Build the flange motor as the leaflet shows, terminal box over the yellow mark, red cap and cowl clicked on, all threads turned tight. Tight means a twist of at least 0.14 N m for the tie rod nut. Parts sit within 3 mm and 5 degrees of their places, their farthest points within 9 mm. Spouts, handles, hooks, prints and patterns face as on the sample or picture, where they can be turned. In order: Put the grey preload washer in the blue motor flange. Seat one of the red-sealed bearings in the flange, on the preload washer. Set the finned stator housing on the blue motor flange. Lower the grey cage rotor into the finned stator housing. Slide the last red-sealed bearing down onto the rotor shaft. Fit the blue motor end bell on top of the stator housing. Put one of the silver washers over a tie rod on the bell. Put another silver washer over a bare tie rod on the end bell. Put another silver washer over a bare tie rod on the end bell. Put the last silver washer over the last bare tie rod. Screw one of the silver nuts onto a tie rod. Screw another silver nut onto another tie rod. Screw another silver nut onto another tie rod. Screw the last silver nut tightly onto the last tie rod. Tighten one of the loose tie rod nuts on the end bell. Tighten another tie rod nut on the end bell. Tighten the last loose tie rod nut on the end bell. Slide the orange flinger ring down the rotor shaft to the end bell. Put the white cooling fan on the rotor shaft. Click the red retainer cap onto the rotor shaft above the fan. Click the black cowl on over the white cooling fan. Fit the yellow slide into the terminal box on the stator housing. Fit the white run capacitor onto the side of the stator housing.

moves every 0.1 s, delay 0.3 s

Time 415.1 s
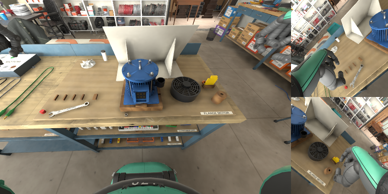C551 R577536312500600500479500598010t517529606i517566608m506543574r490541566l479539560e625536234 L413535306500600501486501401011t517472607i518434608m506457574r490460566l478461559e368532222 E498543

hold
hold
hold
hold
hold
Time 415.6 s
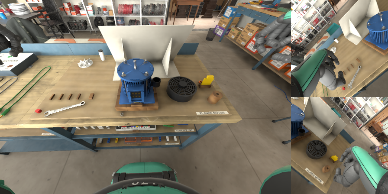C551 R577535312500600500479500598010t517529606i517566608m506543574r490541566l479539560e627536233 L413536306501600501486501401011t517472607i518434608m506457574r490460566l478461559e370532222 E498543

hold
hold
hold
R496500499501499500500
R490501499501497499500
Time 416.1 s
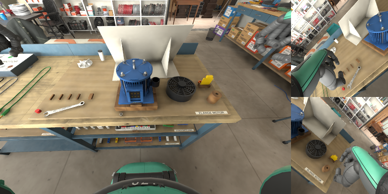C551 R577536312500600500479500598010t517529606i517566608m506543574r490541566l479539560e626536233 L413536306501600501486501401011t517472607i518434608m506457574r490460566l478461559e369532222 E498543

R479501498502494498500
R469501497503492497500
R459502496505489496500
R452503496506487496500
R448504495506485496500
